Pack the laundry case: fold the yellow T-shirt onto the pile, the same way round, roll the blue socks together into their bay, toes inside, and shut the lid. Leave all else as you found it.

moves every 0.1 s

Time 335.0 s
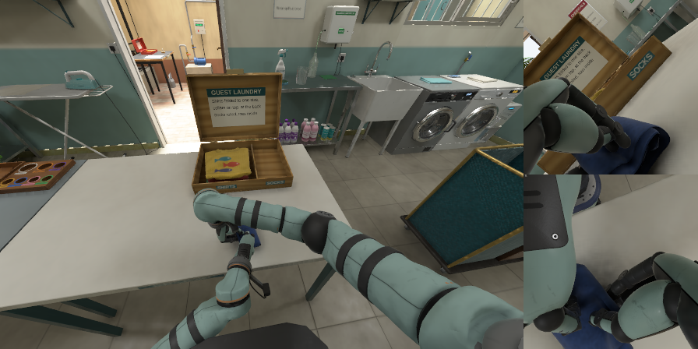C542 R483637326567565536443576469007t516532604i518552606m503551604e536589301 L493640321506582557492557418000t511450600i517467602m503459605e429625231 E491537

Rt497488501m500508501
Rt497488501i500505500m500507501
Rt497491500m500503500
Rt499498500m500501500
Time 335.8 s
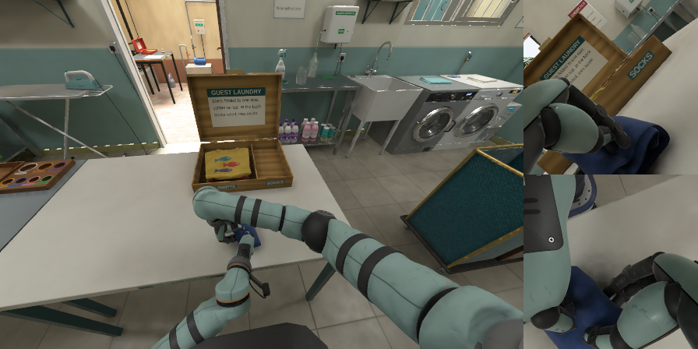C542 R482635326565568534440573468031t513518605i518563605m503561605e536588301 L492640321506582557492557418000t511450600i517467602m503459605e429625231 E491537

R492491497496501508500t500497500i500501500m500503500
R493491497496501509500t500493500i500505500m500506500
R496491499495501510500t500497500i500502500m500503500
R500492500494501512500t500492500i500507500m500507500
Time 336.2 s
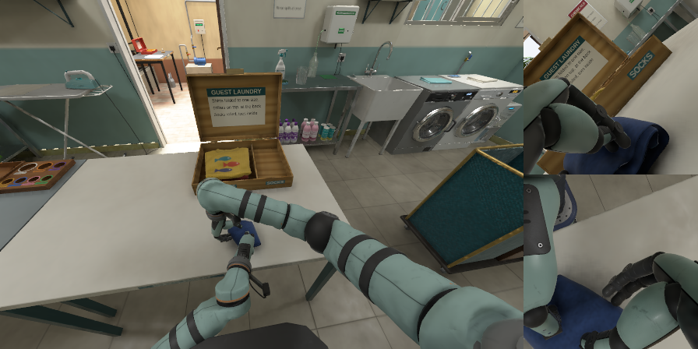C542 R479632325556578529431563464041t512513605i518566605m503566605e538589301 L492639321506582557492557418000t511450600i517467602m503459605e429625231 E491537

R502493500493501513500t500498500i500502500m500502500 L501499499
R504495502493501514500t500493500i500506500m500507500
R505495503493501515500t500498500i500502500m500502500e519507499
R506495504492501515500t500492500i500507500m500507500e520507499
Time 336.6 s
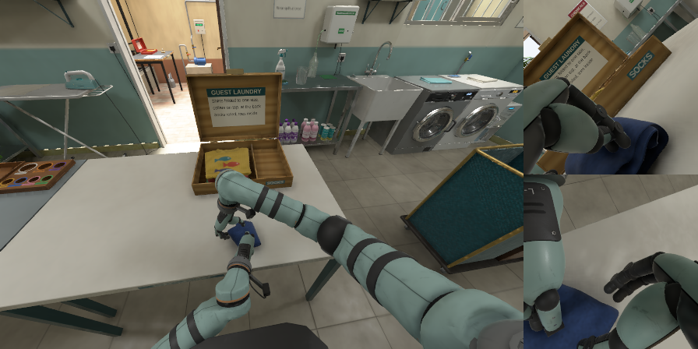C542 R479630326535592517417539459052t512507605i518572605m503572605e545593301 L492640321506582557492557418000t511450600i517467602m503459605e429625231 E491537

R507496505492501515500t500497500i500503500m500503500
R509497507493501515500t500492500i500508500m500508500
R511496507493501515500t500496500i500503500m500503500
R512497507493501514500t500492500i500508500m500508500
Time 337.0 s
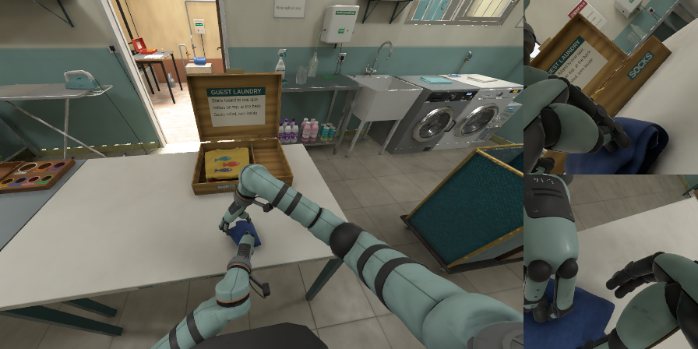C542 R483629329513599506411514457065t512500605i518578606m503578605e554597299 L492639321506582557492557418000t511450600i517467602m503459605e429625231 E491537

R512498507494500512500t500496500i500504500m500504500
R511498506496500509500t501492499i500508499m500509500
R508499504497501507500t501492499i500507499m500508500
hold
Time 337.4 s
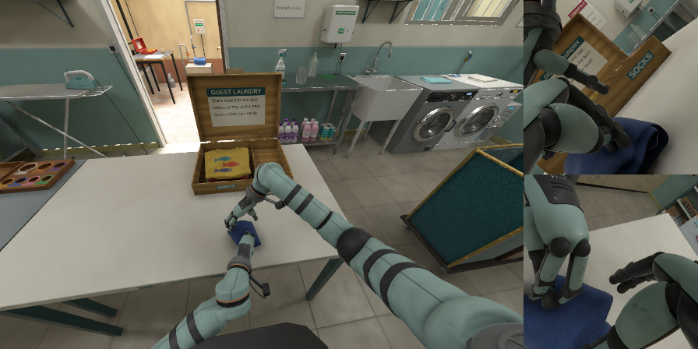C542 R486629331500600500409500458081t513493604i518587605m503587606e559600297 L492639321506582557492557418000t511450600i517467602m503459605e429625231 E491537

R501499500
hold
hold
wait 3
R499499498
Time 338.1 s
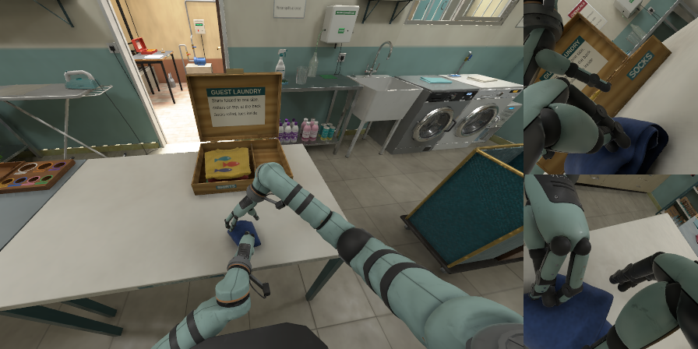C542 R486629332500600500409500458081t513490603i518587605m503589606e559600297 L492639321506582557492557418000t511450600i517467602m503459605e429625231 E491537

Li496520486
hold
hold
Li496522484
hold
hold
Li496521485
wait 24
R499501498500500499500 Lt507476483i496519487m502514492
R498504497 Lt506482488i497515490m502511493
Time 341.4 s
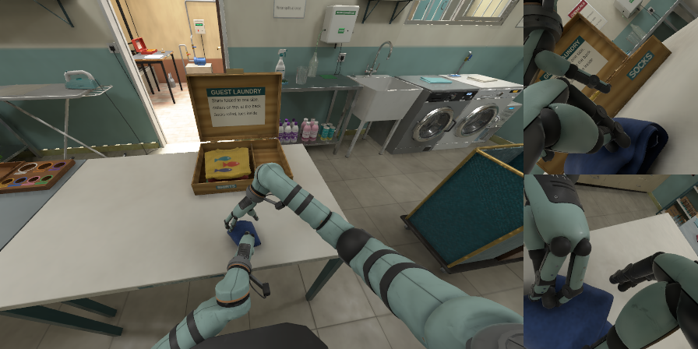C542 R486629331500600500409500458081t513490603i518587605m503589606e558600296 L492639321506582557492557418000t511450600i517466602m503459605e429625231 E491537

R496506496501500498500 Lt505487494i498511494m502509495
R495508495502500497500 Lt504491496i498510495m501508496
R496510495502500497500 Lt504493497i498508496m502506497
R497511495502500496500 Lt504493497i498509495
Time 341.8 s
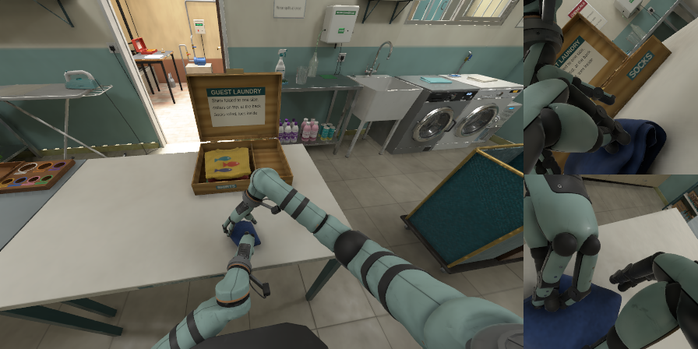C542 R484634330504600502409504458081t513490603i518587605m503589606e557601295 L492639321506582557492557418000t510452601i518463604m502460605e429625231 E491537

R498510496502500496500 Lt504495498i498508496m502505497
R498509497502500497500 Lt503496498m501505497
R500508499500500500500 Li498506497m501504497
R502508499499500502500 Lt502497498
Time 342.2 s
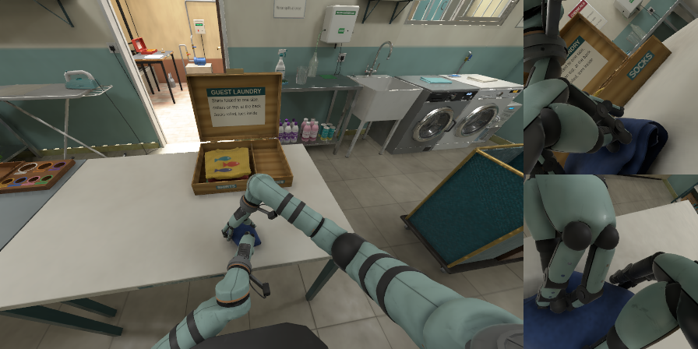C542 R484638329508600504410509458081t513490603i518587605m503589606e555602294 L492639321506582557492557418000t512453601i519463604m503460605e429625231 E491537

R503508500499500503500 Lt502497499
R504508500498500504500 Lm500504498
R505507501498500504500
R505505501499500503500 Lt502497499
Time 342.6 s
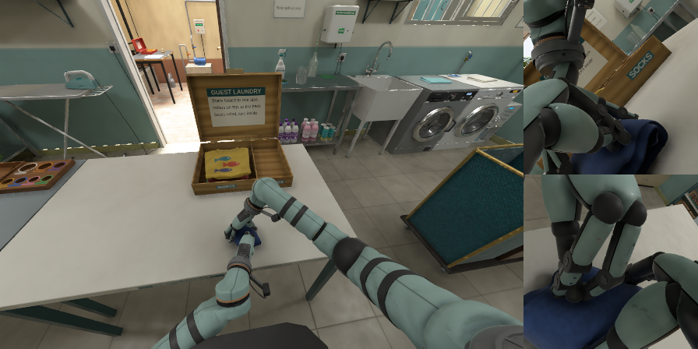C542 R485643329503600501409503458081t513489603i518587605m503589606e556604292 L492639321506582557492557418000t512453601i518463603m503460605e429625231 E491537

R504504501499500502500
R503502501499500502500
R502500500
Li498506497
